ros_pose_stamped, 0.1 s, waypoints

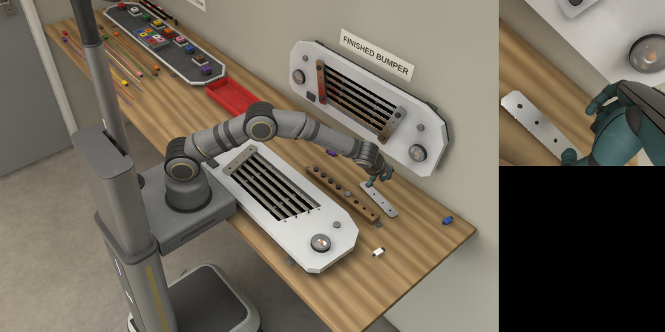R 562 -340 102, 0 1 -100, 99 -15 0, 31, tips 13 9 91, 13 69 91, 5 37 62. Base. Camera -377 -865 1162, 44 56 -70, 78 -62 0
pose: {position: {x: 0.5622, y: -0.3403, z: 0.1022}, orientation: {x: -0.759, y: -0.651, z: -0.002, w: 0.002}}
gripper: {position: 0.0309}
thumb: {thumb_x: 0.0130, thumb_y: 0.0094, thumb_z: 0.0909}
index: {index_x: 0.0128, index_y: 0.0691, index_z: 0.0914}
middle: {middle_x: 0.0055, middle_y: 0.0368, middle_z: 0.0622}
base: {forward: 0.0000, left: 0.0000, turn_left: 0.000}

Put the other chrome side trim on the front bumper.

pose: {position: {x: 0.5836, y: -0.3426, z: 0.0373}, orientation: {x: -0.759, y: -0.651, z: -0.002, w: 0.003}}
gripper: {position: 0.0314}
thumb: {thumb_x: 0.0130, thumb_y: 0.0095, thumb_z: 0.0909}
index: {index_x: 0.0127, index_y: 0.0689, index_z: 0.0914}
middle: {middle_x: 0.0055, middle_y: 0.0369, middle_z: 0.0615}
base: {forward: 0.0004, left: -0.0005, turn_left: 0.000}
